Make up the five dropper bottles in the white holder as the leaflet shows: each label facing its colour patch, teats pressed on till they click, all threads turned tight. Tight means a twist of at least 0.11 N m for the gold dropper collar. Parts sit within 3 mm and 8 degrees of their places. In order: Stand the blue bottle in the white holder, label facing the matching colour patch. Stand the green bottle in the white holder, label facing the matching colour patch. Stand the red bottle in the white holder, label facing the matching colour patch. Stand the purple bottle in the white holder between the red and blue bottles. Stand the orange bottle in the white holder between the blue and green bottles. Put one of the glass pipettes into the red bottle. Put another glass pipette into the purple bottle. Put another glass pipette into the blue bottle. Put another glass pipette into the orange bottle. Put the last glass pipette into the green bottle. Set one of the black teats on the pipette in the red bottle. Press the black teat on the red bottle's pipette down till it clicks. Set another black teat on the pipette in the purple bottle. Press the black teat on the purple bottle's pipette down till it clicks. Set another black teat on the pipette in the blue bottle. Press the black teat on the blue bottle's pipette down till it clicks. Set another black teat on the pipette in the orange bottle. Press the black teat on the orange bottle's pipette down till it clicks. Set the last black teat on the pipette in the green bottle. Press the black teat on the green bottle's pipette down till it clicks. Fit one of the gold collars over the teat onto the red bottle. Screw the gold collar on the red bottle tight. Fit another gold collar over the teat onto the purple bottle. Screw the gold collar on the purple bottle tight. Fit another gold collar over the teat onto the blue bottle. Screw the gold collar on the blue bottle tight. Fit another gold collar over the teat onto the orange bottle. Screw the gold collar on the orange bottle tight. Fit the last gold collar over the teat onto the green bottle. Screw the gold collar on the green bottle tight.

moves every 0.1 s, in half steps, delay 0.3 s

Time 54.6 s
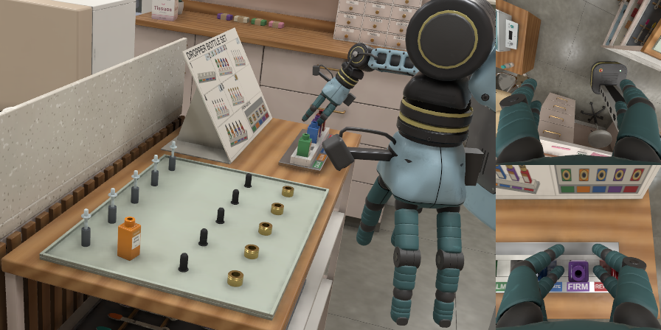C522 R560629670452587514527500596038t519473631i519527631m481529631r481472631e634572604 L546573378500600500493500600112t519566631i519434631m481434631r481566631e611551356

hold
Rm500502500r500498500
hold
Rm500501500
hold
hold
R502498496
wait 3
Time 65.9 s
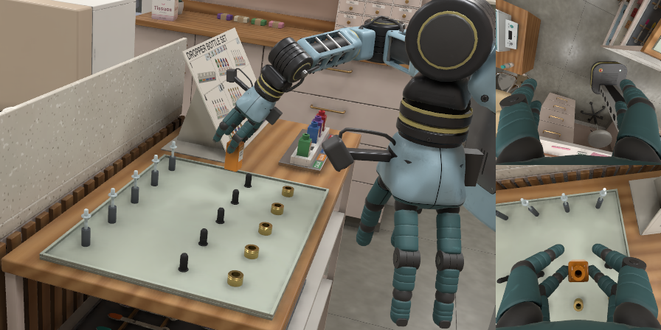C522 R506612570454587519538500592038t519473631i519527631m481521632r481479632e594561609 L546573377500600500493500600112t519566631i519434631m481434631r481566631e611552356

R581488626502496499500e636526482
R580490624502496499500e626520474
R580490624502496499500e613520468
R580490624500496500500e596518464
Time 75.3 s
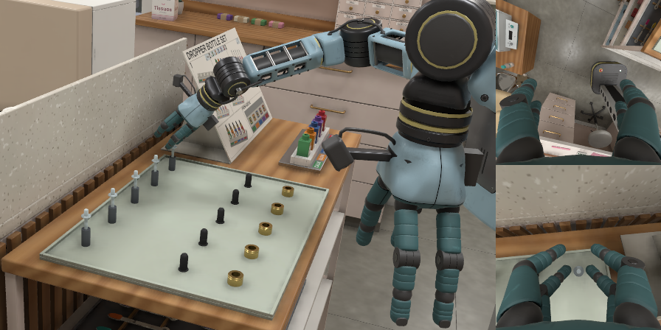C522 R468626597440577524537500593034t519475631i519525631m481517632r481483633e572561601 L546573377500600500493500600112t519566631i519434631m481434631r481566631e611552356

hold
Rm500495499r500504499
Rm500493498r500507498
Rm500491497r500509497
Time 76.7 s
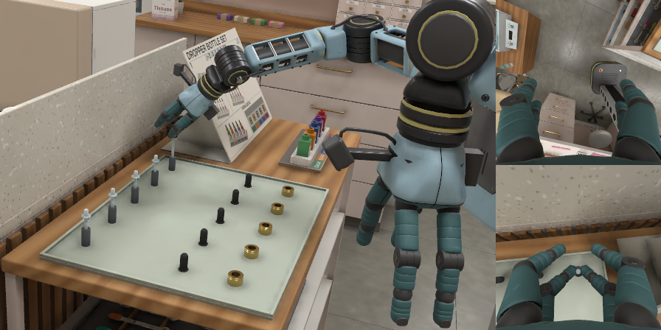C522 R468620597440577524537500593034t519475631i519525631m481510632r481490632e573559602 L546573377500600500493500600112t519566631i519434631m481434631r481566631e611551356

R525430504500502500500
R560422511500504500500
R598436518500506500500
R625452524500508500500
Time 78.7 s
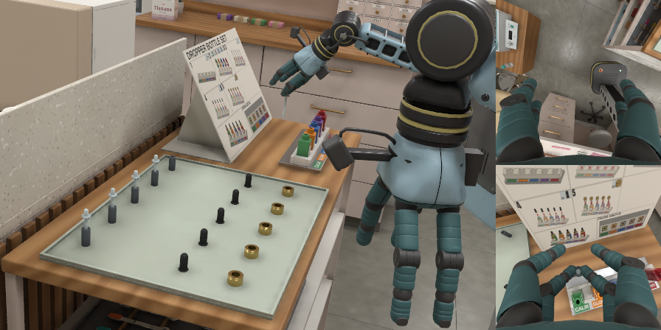C522 R537599643445577534553501585034t519475631i519525631m481510632r481490632e638575601 L546573377500600500493500600112t519566631i519434631m481434631r481566631e611551356

R586498622503510500500
R584498620503510500500
R582500617503510500500e487496509
R571514605502508499500e481502509
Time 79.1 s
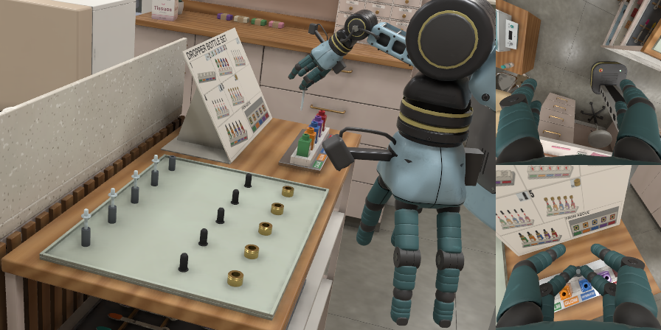C522 R549599661447577536557501582034t519475631i519525631m481510632r481490632e639576600 L546573378500600500493500600112t519566631i519434631m481434631r481566631e611551356

R559528589502508499500
R539528556
R521518530
hold
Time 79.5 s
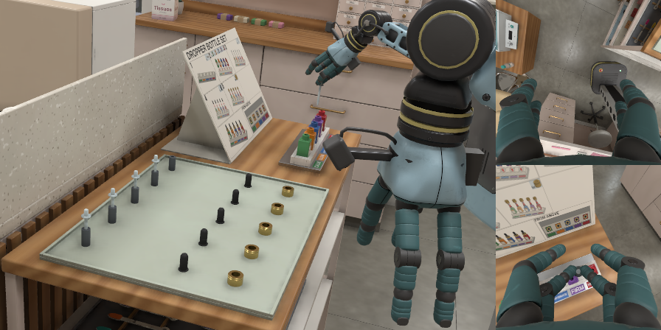C522 R562601681449577538560501580034t519475631i519525631m481510632r481490632e637576601 L546573378500600500493500600112t519566631i519434631m481434631r481566631e611551356

hold
R502498499
hold
R502510499
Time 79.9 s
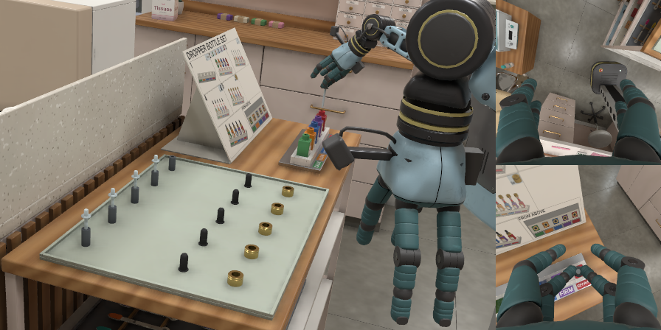C522 R565604685450577540562500579034t519475631i519525631m481510632r481490632e636576602 L546573378500600500493500600112t519566631i519434631m481434631r481566631e611551356

R502532499
R502552499
R502562499
R502566499e500520494
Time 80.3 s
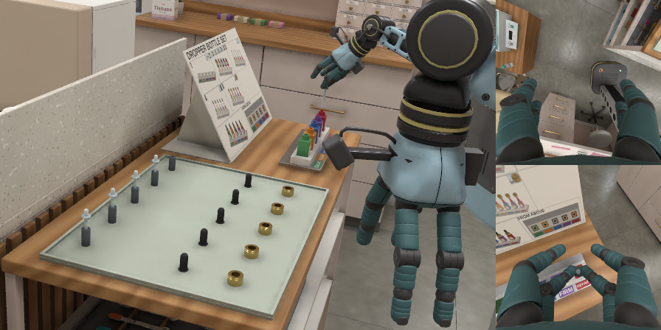C522 R565605685450577540562500579034t519475631i519525631m481510632r481490632e636576602 L546573378500600500493500600112t519566631i519434631m481434631r481566631e611551356

R502568499e498524494
R502556499
R502536499
hold
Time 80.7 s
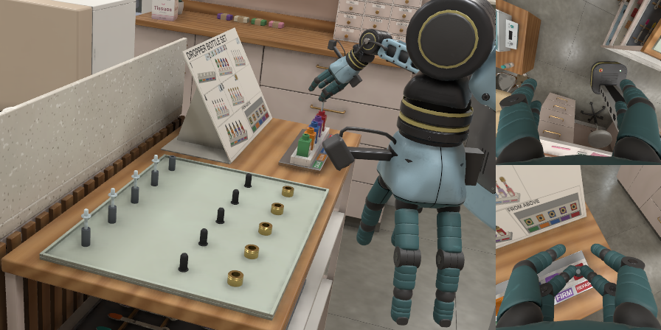C522 R565615685450577540562499579034t519475631i519525631m481510632r481490632e637578601 L546573378500600500493500600112t519566631i519434631m481434631r481566631e611551356

hold
hold
hold
Rt500505500i500495499m500504499r500496499
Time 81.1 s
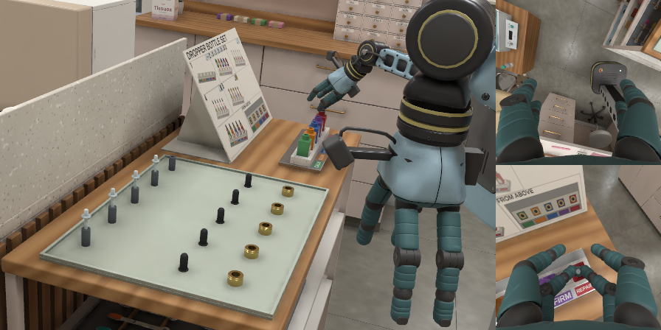C522 R565621685450577540562500579034t519475631i519525631m481510632r481490632e637581600 L546573378500600500493500600112t519566631i519434631m481434631r481566631e611551356

hold
Ri500495500m500504499r500496499
Rm500505499r500495499
Rm500506500r500494500
Rm500506500r500494500
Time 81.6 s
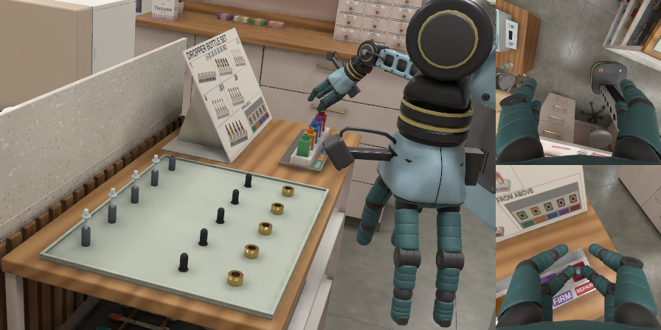C522 R565621685450577540562500579025t519479631i519521631m481513631r481487631e636581600 L546573378500600500493500600112t519566631i519434631m481434631r481566631e611551356

hold
hold
hold
R491470484498498501500
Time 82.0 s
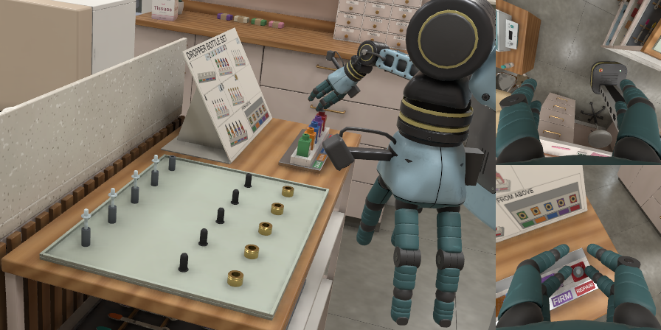C522 R565621685450577540562500579024t519480631i519520631m481519631r481481631e636581600 L546573378500600500493500600112t519566631i519434631m481434631r481566631e611551356

R478448463
R456450432500494500500e520490493
R440468404500490500500e522498489
R427486386500488500500e519502489
R422496377498486501500e513504491
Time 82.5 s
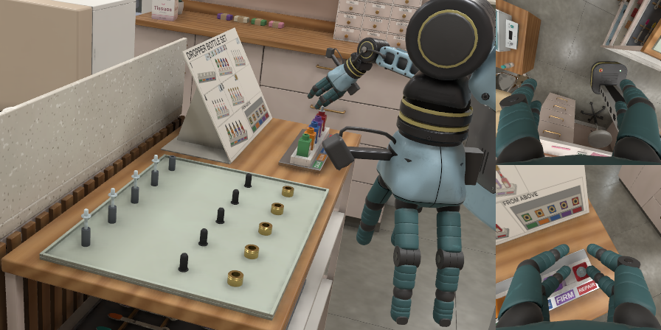C522 R563616682449577539561500579023t519480631i519520631m481520631r481480631e638579600 L546573378500600500493500600112t519566631i519434631m481434631r481566631e611551356

R419500374498486501500e506504495
R419500374498486501500e500500500
R420500373498486501500e491498505
R420500373498486501500e482498510
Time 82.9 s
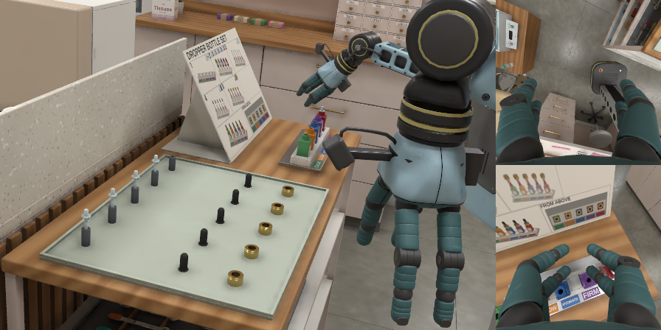C522 R551613664447577537556499583023t519480631i519520631m481520631r481480631e641579598 L546573378500600500493500600112t519566631i519434631m481434631r481566631e611551356

R420500373498486501500e473496515
R419500374498486501500e465494520
R420500376498486501500e456490525
R420500376498486501500e447488528
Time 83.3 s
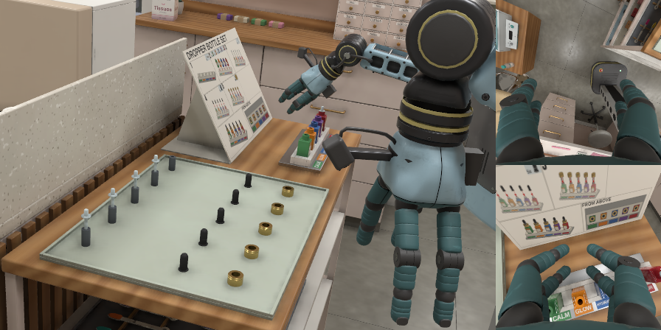C522 R538613644444576533550500586023t519480631i519520631m481520631r481480631e639579600 L546573378500600500493500600112t519566631i519434631m481434631r481566631e611551356

R420500376498486501500e434480531
R417500378500486500500e423476533
R413500382499486498500e404468533
R405500389499486498500e389460531
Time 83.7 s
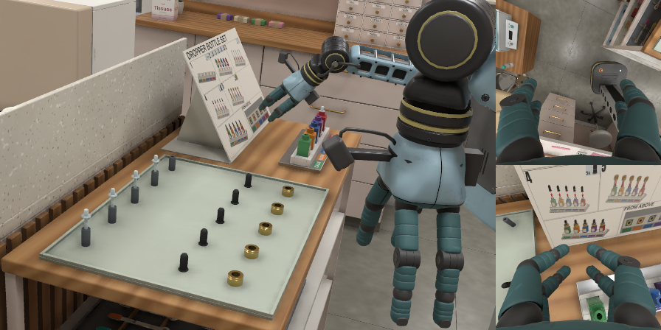C522 R524614624442576529544500590023t519480631i519520631m481520631r481480631e631577604 L546573378500600500493500600112t519566631i519434631m481434631r481566631e611551356

R396498400498486501500
R390498408498486501500
R384498413498486501500
R381498416498486501500
